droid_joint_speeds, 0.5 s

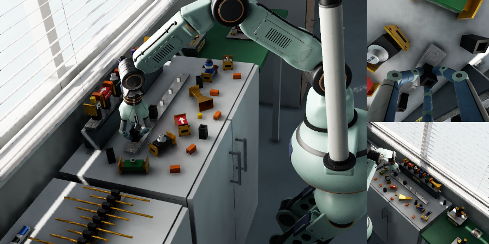R joints -24 37 84 -16 47 31, 552 204 49, 16 -10 -98, 99 6 16, 23, tips 0 -18 145, 17 10 146, -18 10 145. Torso joints 272. Base. Camera -125 1326 1002, 33 -74 -58, -93 -35 -9

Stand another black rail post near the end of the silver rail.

[0.00, 0.02, 0.00, -0.01, -0.03, 0.01, 0.81, 0.000, -0.021, 0.007, 0.034, 0.014, 0.014, -0.031, 0.012, 0.011, 0.000, 0.000, 0.000, 0.000]
